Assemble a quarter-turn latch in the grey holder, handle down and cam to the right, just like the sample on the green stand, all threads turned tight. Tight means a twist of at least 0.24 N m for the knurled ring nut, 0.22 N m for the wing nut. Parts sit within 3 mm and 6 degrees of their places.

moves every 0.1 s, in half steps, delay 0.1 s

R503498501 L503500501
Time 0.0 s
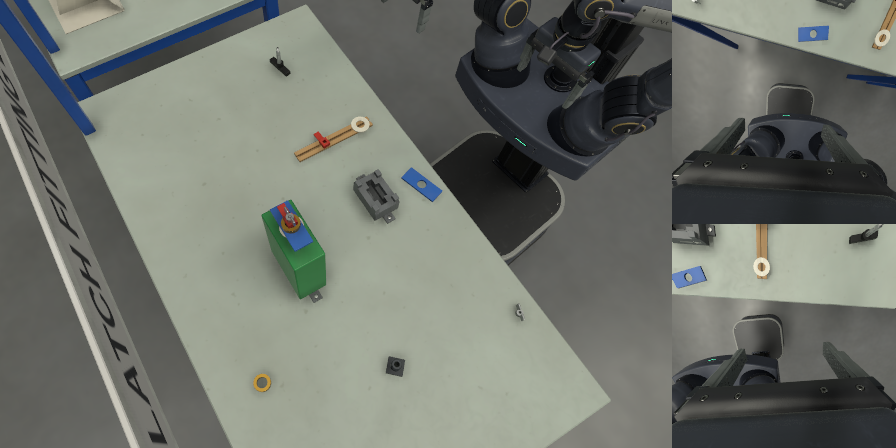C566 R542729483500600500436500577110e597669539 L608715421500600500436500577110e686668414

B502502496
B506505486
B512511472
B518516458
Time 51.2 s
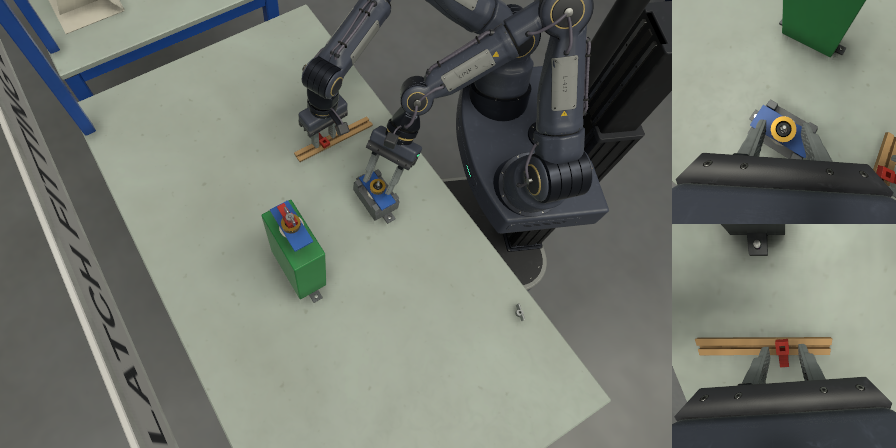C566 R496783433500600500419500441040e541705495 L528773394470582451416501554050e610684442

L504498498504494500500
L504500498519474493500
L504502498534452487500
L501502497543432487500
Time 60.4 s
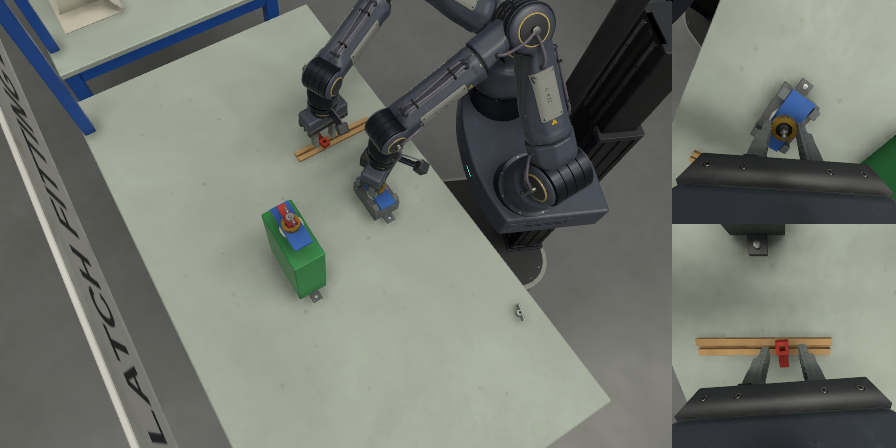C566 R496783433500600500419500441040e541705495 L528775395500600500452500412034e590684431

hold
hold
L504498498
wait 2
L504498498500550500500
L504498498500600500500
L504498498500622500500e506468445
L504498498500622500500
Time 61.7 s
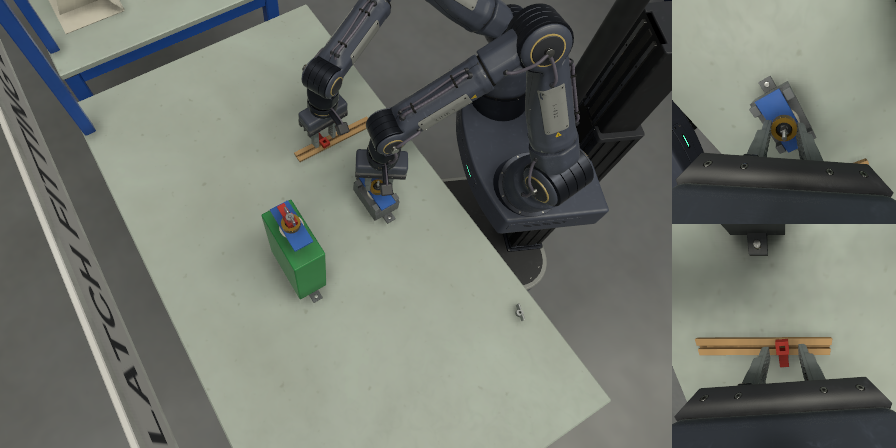C566 R496783433500600500419500441040e541705495 L528776395500600500401500516034e592675414

L502498499501624502500e500488446
L502498499501622502500
L502498499498626501500
L502498499498624501500
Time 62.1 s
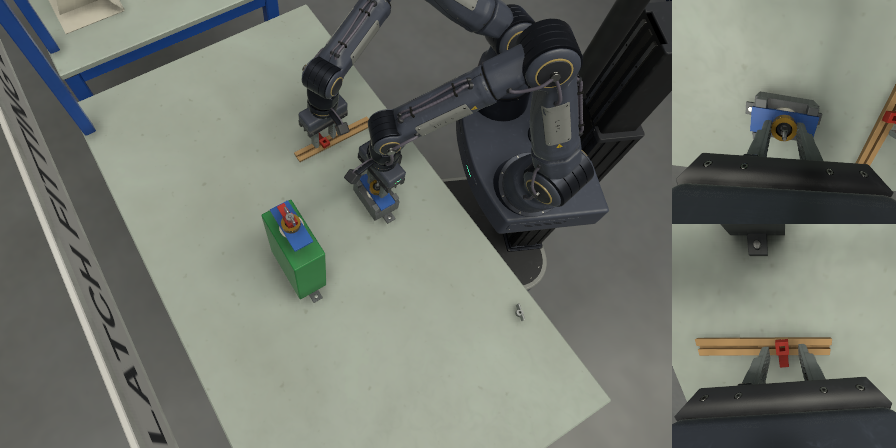C566 R496783433500600500419500441040e541705495 L528776395500600501451499587034e593672401

L502498499500626500500
L502498499500624500500
L502498499500626500500e497502463
L502498499500626500500
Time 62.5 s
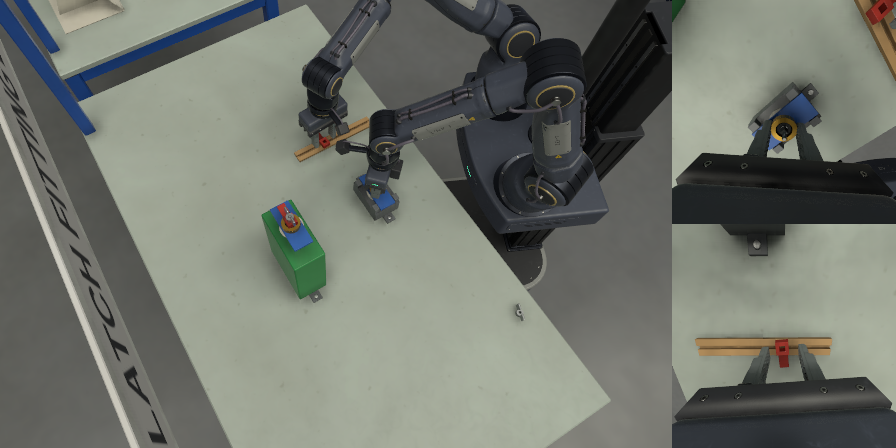C566 R496783433500600500419500441040e541705495 L528776395500600500537500593034e592671391

L502498499500624500500
L502498499501626502500
L504498498499626503500
L504498498499626503500
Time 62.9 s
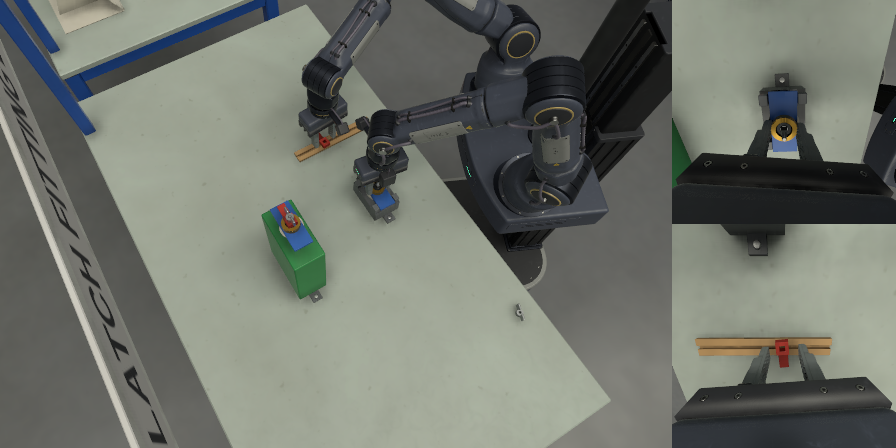C566 R496783433500600500419500441040e541705495 L528776395500600501598500518034e592672381

L504498500500626500500e495504476
L504498500499626498500
L504498500498624501500
L504498498498616501511
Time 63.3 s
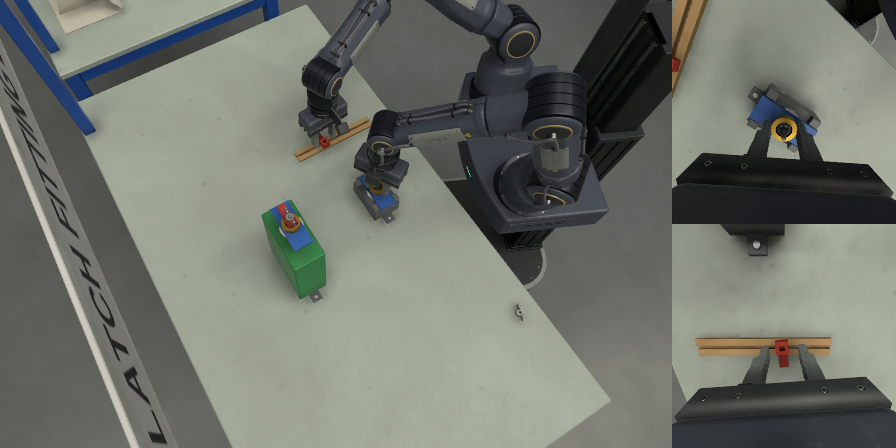C566 R496783433500600500419500441040e541705495 L528776395500600501582500442034e591673377

L504498498500576500500
L504498498499528498500
hold
hold
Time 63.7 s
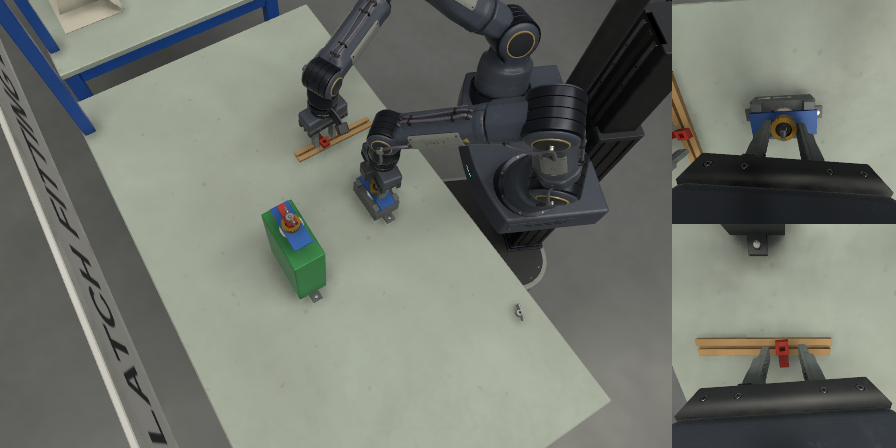C566 R496783433500600500419500441040e541705495 L528776394500600500539501408044e591674373

hold
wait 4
L502498504
hold
hold
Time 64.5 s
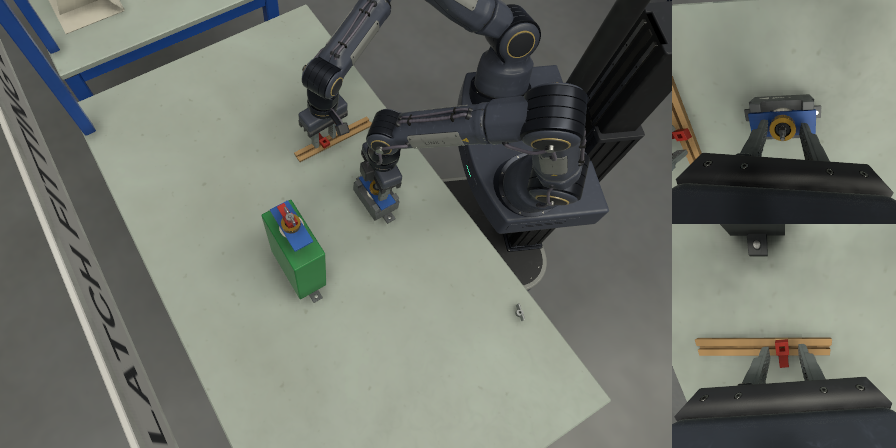C566 R496783433500600500419500441040e541705495 L528776395500600500539500408045e590674373

hold
L503500501500450500500
L503500501500402500500
L503498501500378500500e502494530
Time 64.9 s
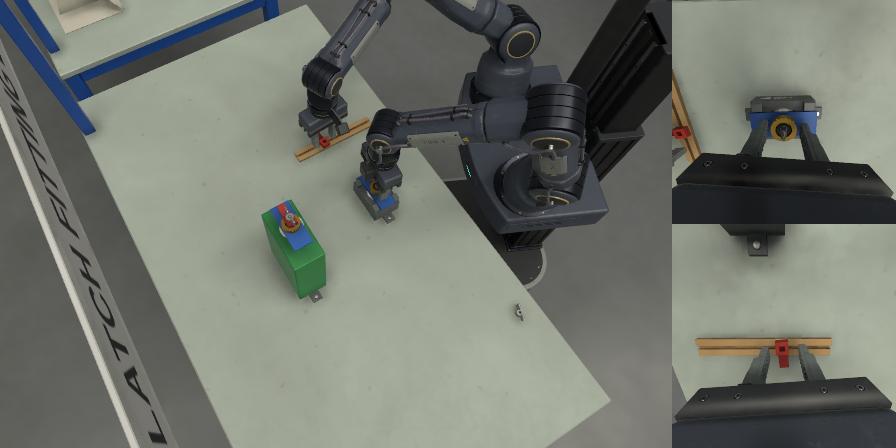C566 R496783433500600500419500441040e541705495 L528776395500600500550500414045e590673374

L503498501500376500500
L503498501500372500500
L502500499500374500500
L500500500500376500500e499496538
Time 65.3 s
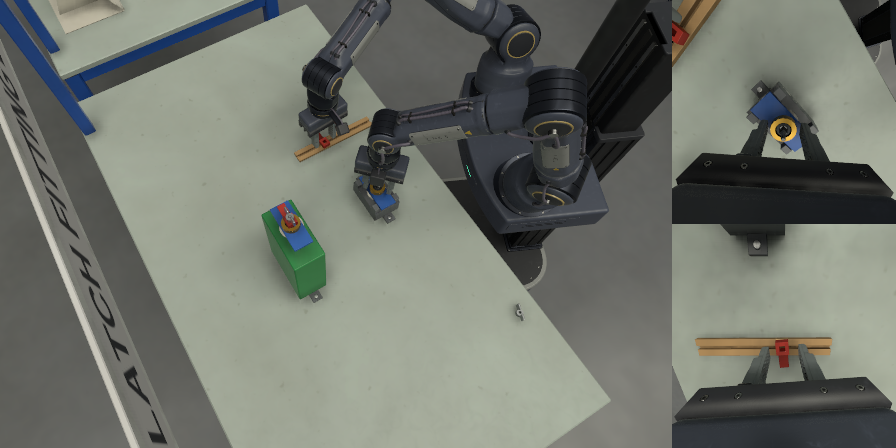C566 R496783433500600500419500441040e541705495 L528776395500600500599500484045e591672380

L501498502500378500500
L501498502500376500500
L503500501500376500500
L503500501500374500500e498500546
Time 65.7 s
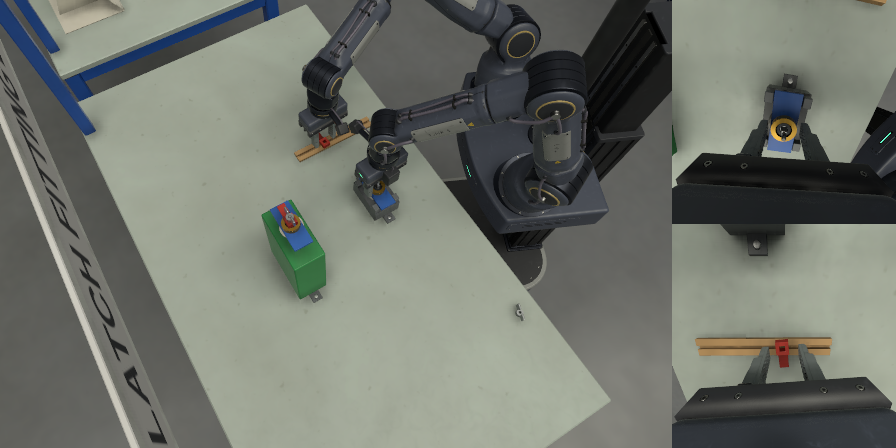C566 R496783433500600500419500441040e541705495 L528776395500600500574500567045e592671387

L503498501502374499500
L503498501502376499500
L502498499500378500500e498506553
L502500499499378498500
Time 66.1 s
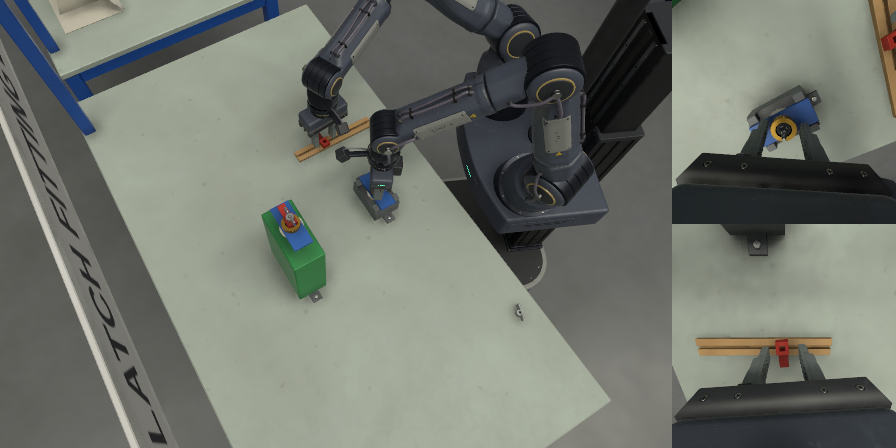C566 R496783433500600500419500441040e541705495 L528776395500600501493499600045e592671396

L503500501499374498500
L503498501500374500500
L503498501500376500500
L502500499500376500500e492522564
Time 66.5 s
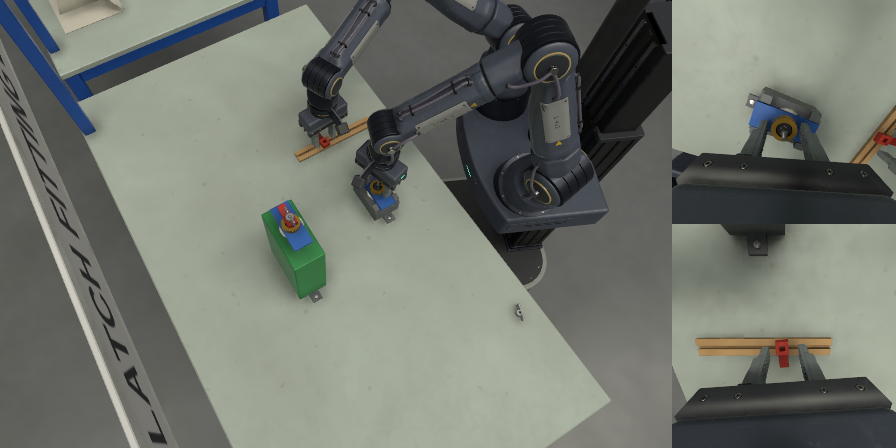C566 R496783433500600500419500441040e541705495 L528776395500600500418500557045e592673407

L500500500500376500500
L503498501500376500500
L503498501500376500500
L502500499500374500500e488538564
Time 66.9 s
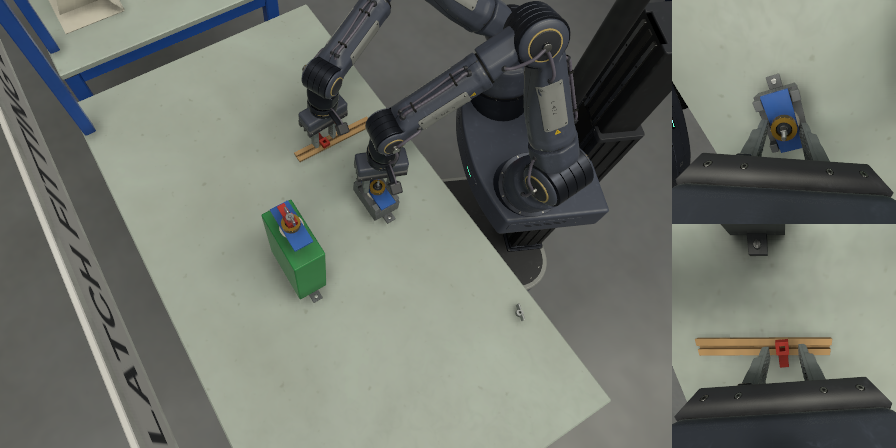C566 R496783433500600500419500441040e541705495 L528776395500600500404500472045e591677420

L502500499500384500481
L503500501500426500500
hold
L502498499500496500500
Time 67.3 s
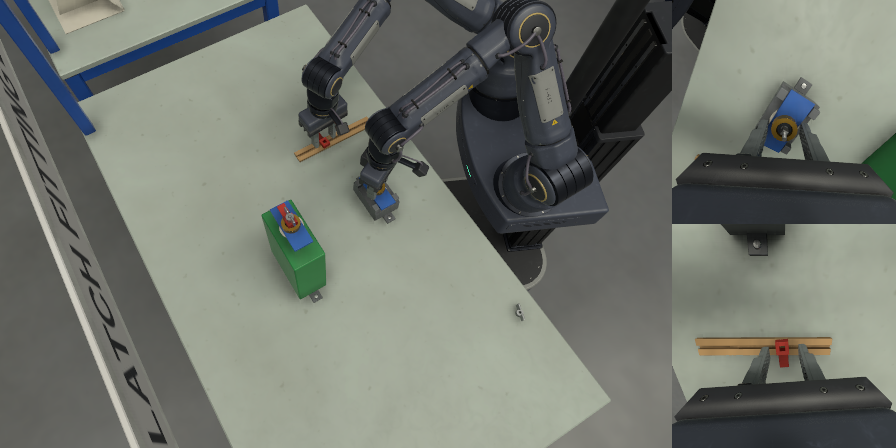C566 R496783433500600500419500441040e541705495 L528776395500600500451500413040e590684431

hold
hold
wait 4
L504498498
hold
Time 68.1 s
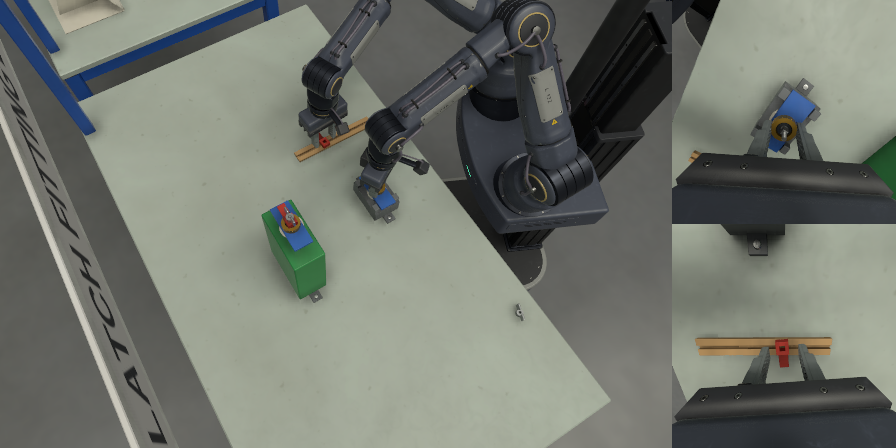C566 R496783433500600500419500441040e541705495 L528776395500600500452500412034e590684431

hold
L502498499
hold
L502498499500508500500
L502498499500550500500
L504498498500596500500
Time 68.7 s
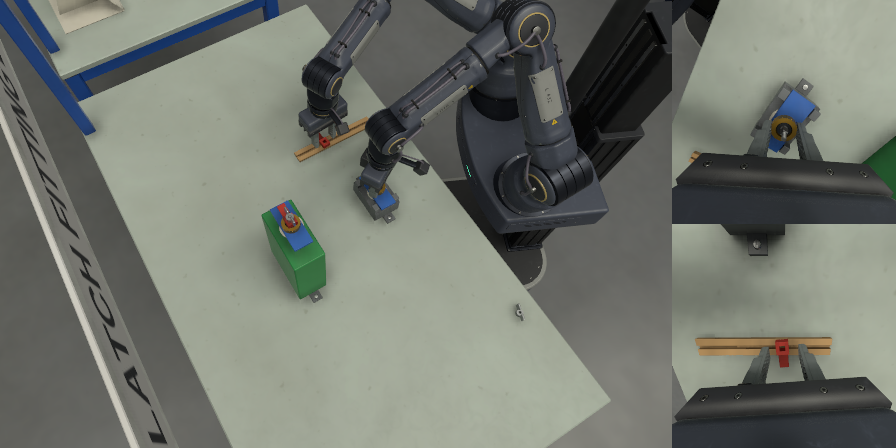C566 R496783433500600500419500441040e541705495 L528776395500600500451500413034e590684431

L504498498500620500500
L502498499500622500500e504470442
L502498499500626500490
L502498499501626502500
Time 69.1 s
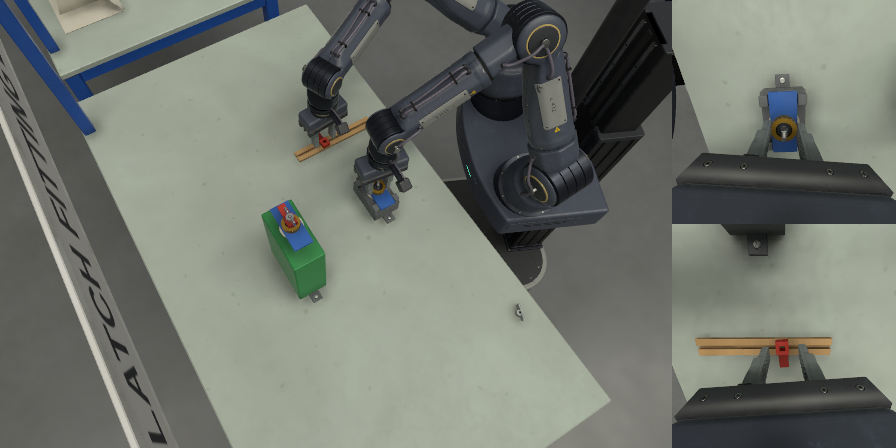C566 R496783433500600500419500441040e541705495 L528776395500600500404500471034e591677420

L504498498501624502500e502480438
L504498498500624500500
L504498498500626500500
L504498498500628500500
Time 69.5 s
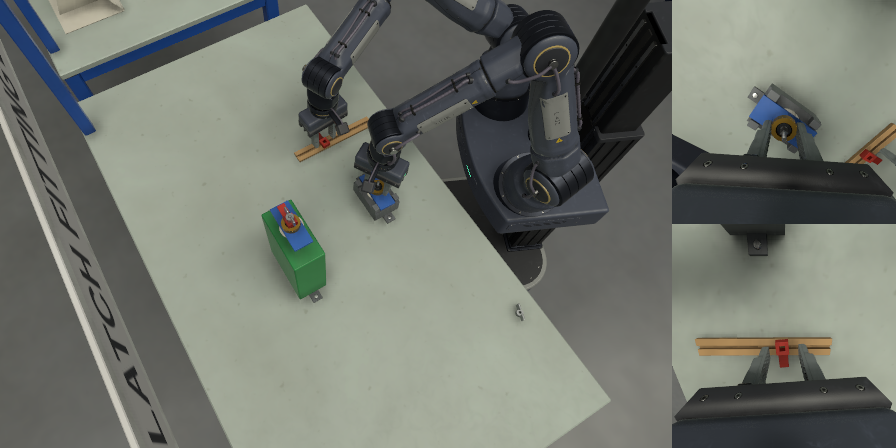C566 R496783433500600500419500441040e541705495 L528776395499600500417499556034e592673408

L504498498500626500500
L502498499500622500500e496498457
L502498499500626500500
L504498498498626501500
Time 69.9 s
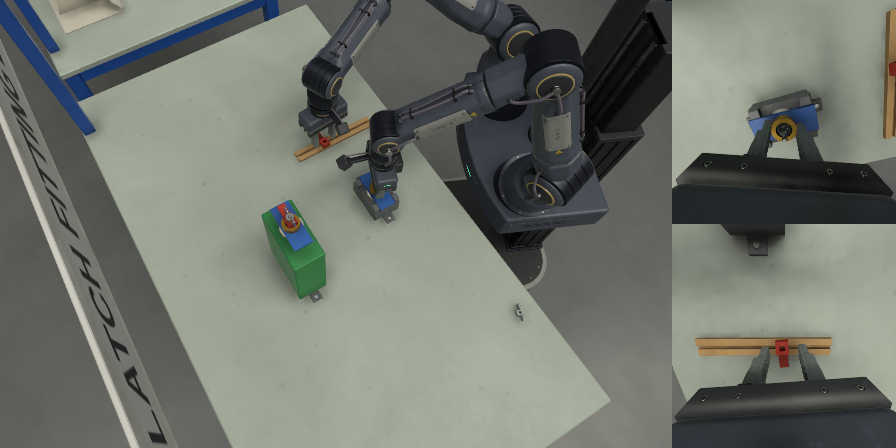C566 R496783433500600500419500441040e541705495 L528776395500600501493499600034e592671396

L504498498498624501500
L504498500498626501500
L504498500500624500500
L504498498500624500500e494506470
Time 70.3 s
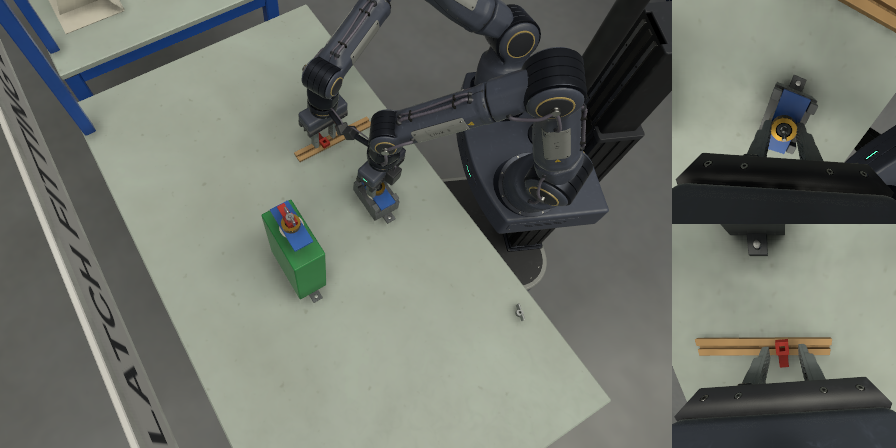C566 R496783433500600500419500441040e541705495 L528776395499600500575500567034e592671386

L504498498497626499500
L504498500497626499500
L504498498500624500500
L504498498500624500500
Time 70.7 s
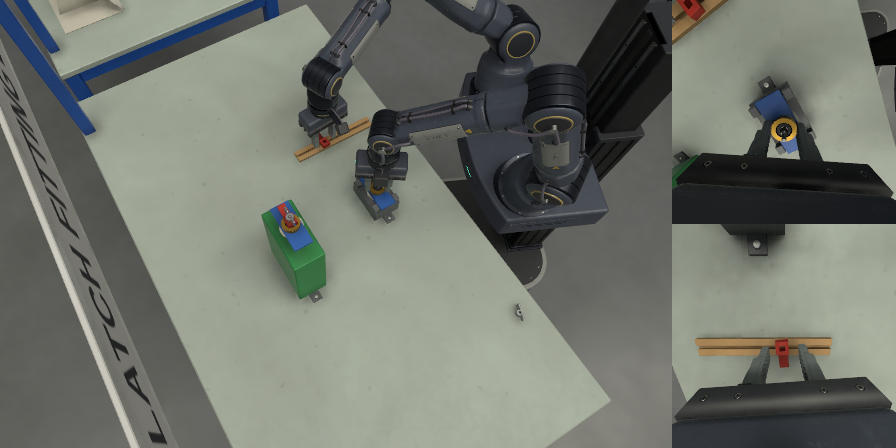C566 R496783433500600500419500441040e541705495 L528776395500600500599500483034e591672380

L504498498500628500500
L504498498498614501511
L504498498500574500500e495504491
hold
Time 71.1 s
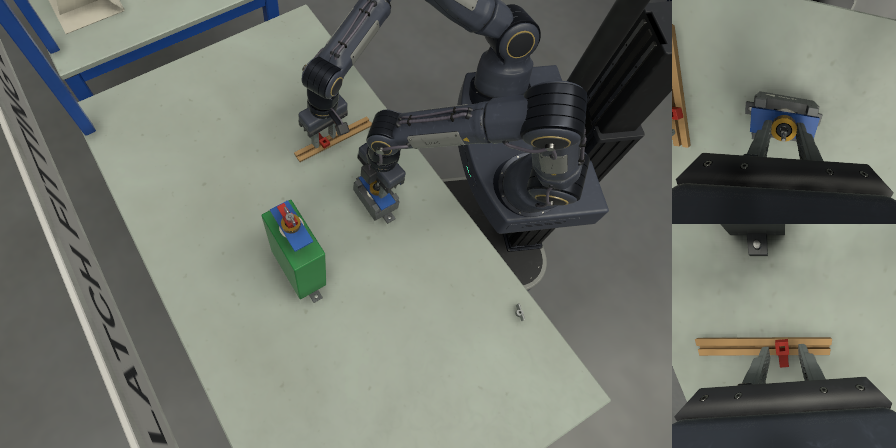C566 R496783433500600500419500441040e541705495 L528776395499600501551501414034e591674373

L504498498499504498500
L503498501
hold
hold
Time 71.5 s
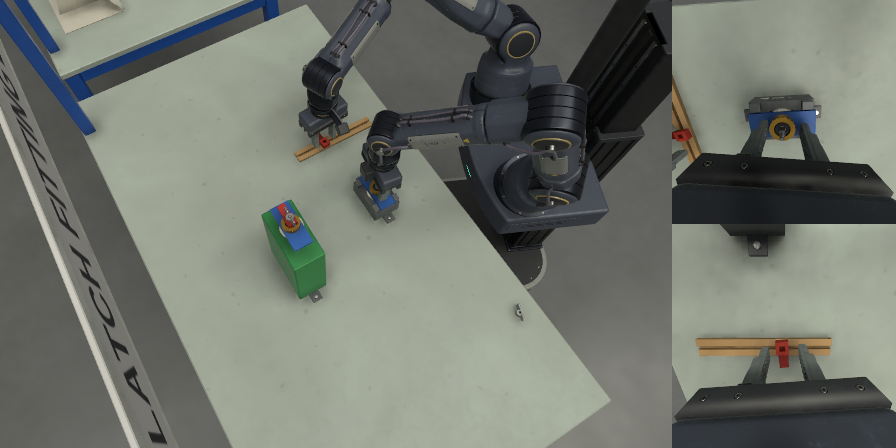C566 R496783433500600500419500441040e541705495 L528776394500600501539501408045e591674373

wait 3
L501500502
hold
hold
L503498501
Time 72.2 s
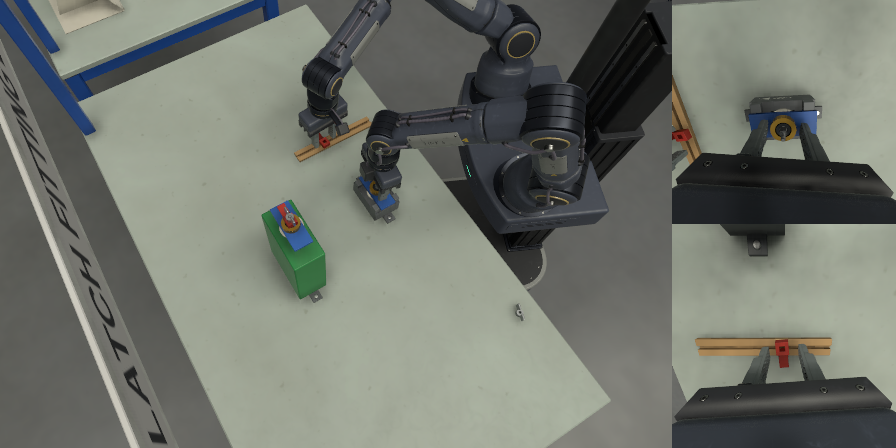C566 R496783433500600500419500441040e541705495 L528776395500600500539500408045e590674373

hold
L503498501500492500500
L503498501500450500500
L503498501500404500500
L503500501500382500500
L503500501500378500500
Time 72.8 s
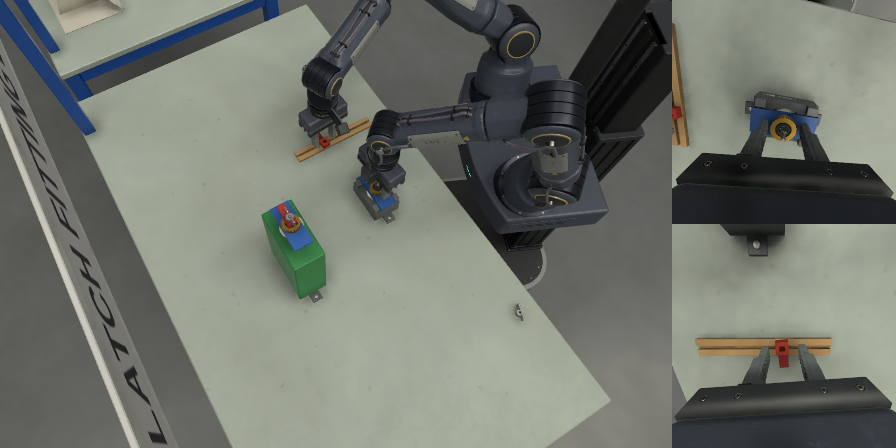C566 R496783433500600500419500441040e541705495 L528776395500600501576500435045e591673376

L501500502500376500500
L501498502499374498500e499494538
L502498499499376498500
L503498501500374500500
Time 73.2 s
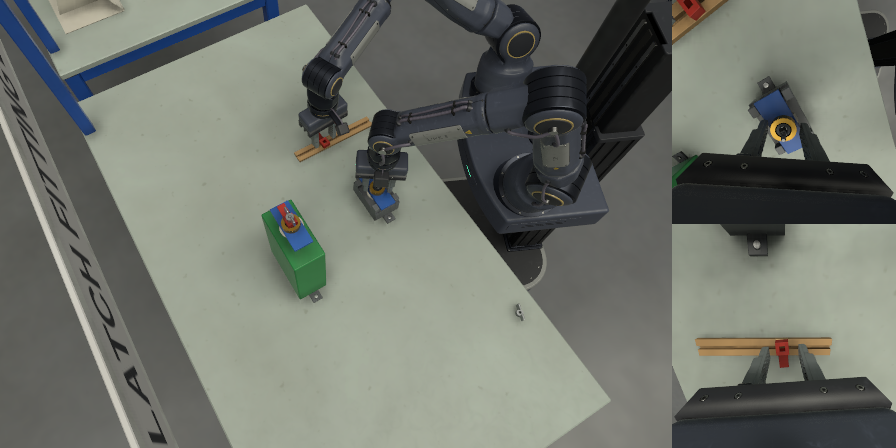C566 R496783433500600500419500441040e541705495 L528776395500600500600500506045e591672381

L503500501500376500500
L503500501500374500500e500500545
L502498499500376500500
L503498501500376500500
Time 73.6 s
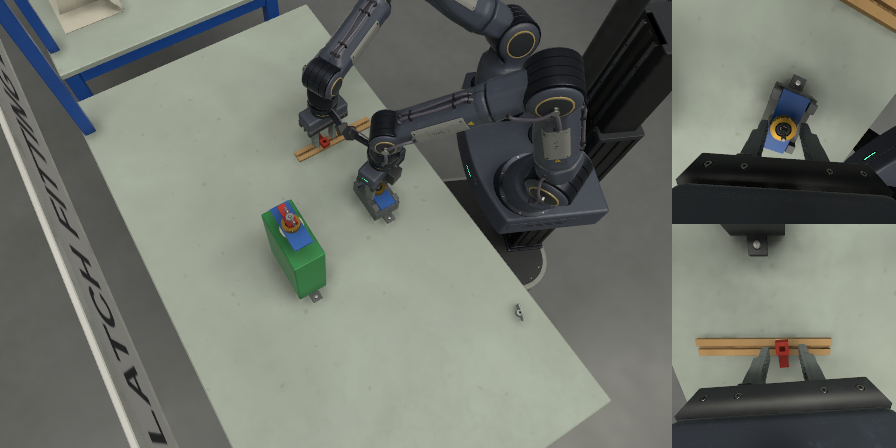C566 R496783433500600500419500441040e541705495 L528776395500600500556500583045e592671389

L503498501500376500500
L501500502502376499500e496506554
L500500500502376499500
L502498499499374498500
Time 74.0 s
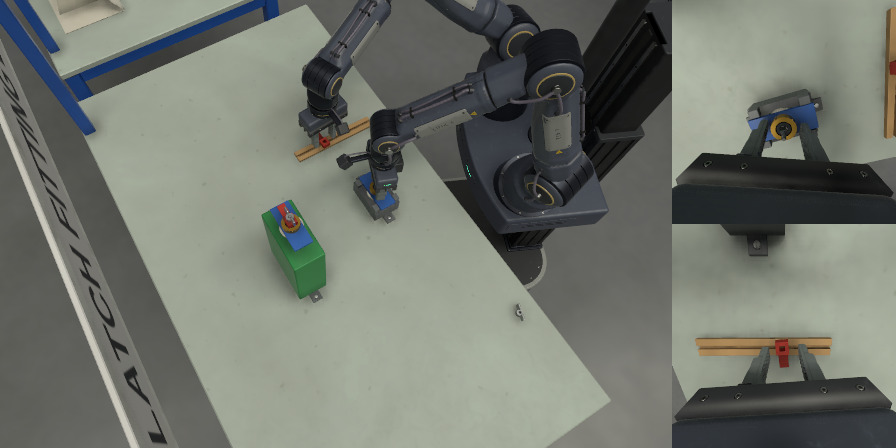C566 R496783433500600500419500441040e541705495 L528776395500600500472500596045e593671399

L503498501499374498500
L503500501500376500500
L502500499500374500500e492520564
L502500499500376500500
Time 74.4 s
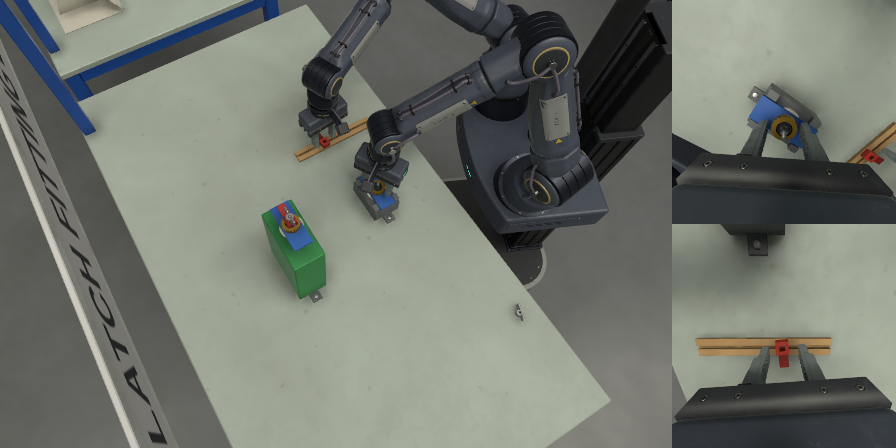C566 R496783433500600500419500441040e541705495 L528776395500600500407500537045e592674410

L501498502500376500500
L503498501500376500500
L503498501500374500500
L502500499500382500481e488540560
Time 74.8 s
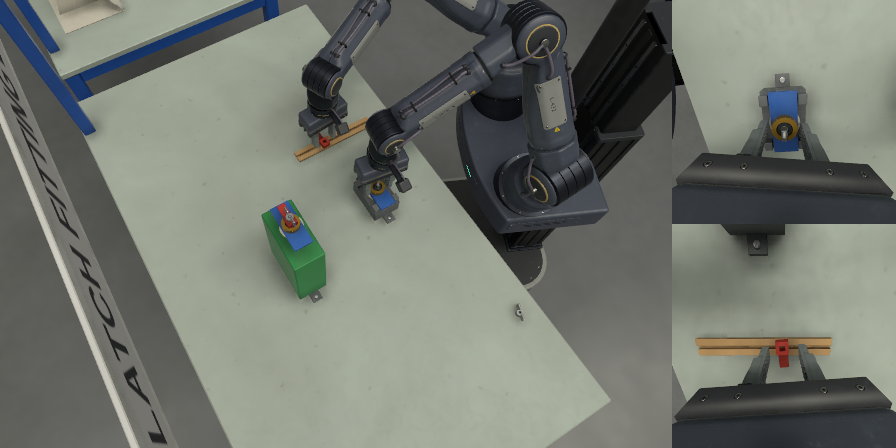C566 R496783433500600500419500441040e541705495 L528776395500600500413500451045e591679423

L502500499500428500500
L502500499500472500500
hold
hold
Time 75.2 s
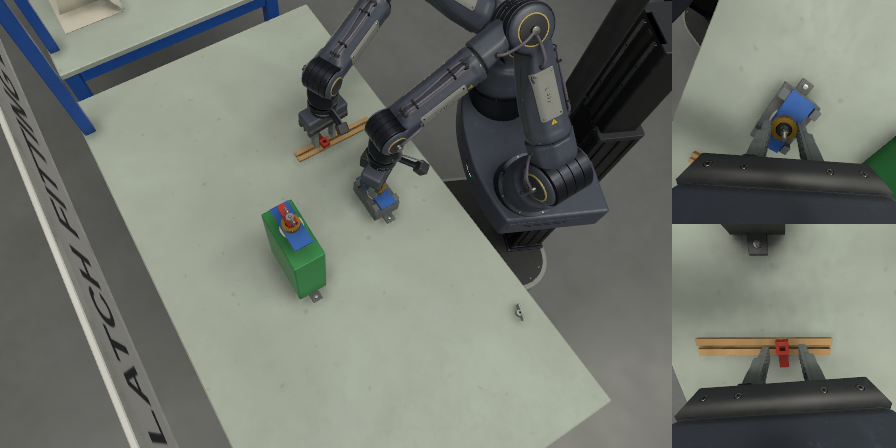C566 R496783433500600500419500441040e541705495 L528776395500600500453500412035e590684431

hold
L504500500500550500500
L504500500500600500500
L504500498500624500500
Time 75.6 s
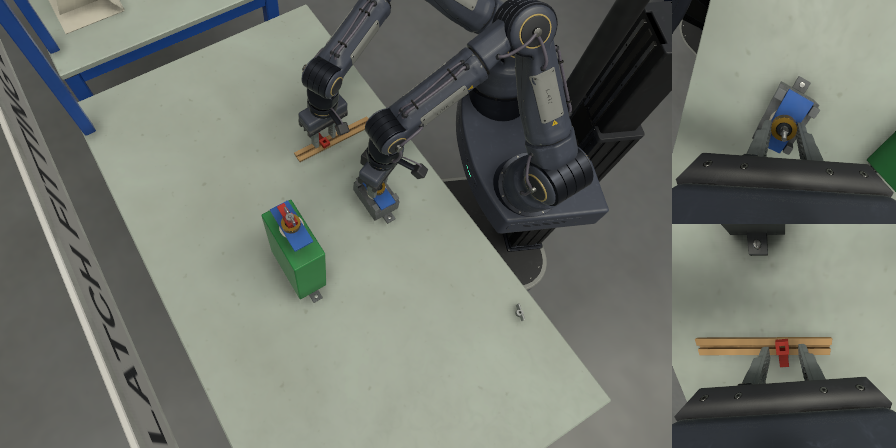C566 R496783433500600500419500441040e541705495 L528776395500600500434500425035e590683430

L502500499500626500500
L502500499500626500500e502474438
L502500499500624500500
L502500499501624502500
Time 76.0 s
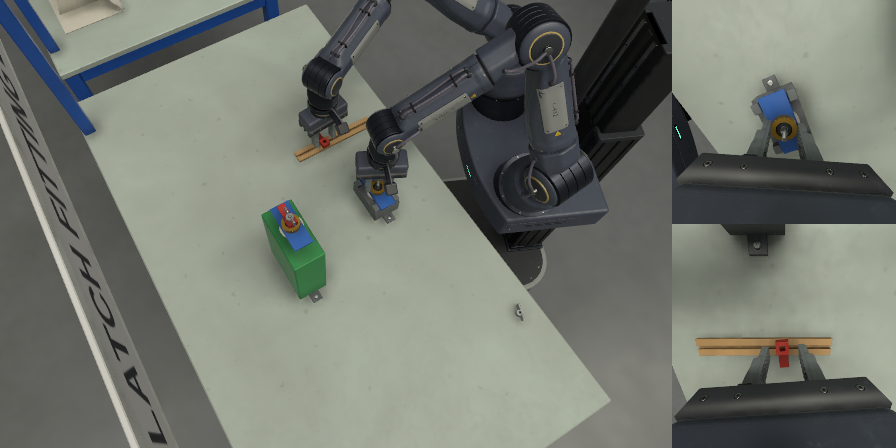C566 R496783433500600500419500441040e541705495 L528776395500600500400500504035e592676417

L502500499501626502500
L502500499500626500500e499488445
L502500499500624500500
L502498499500624500500
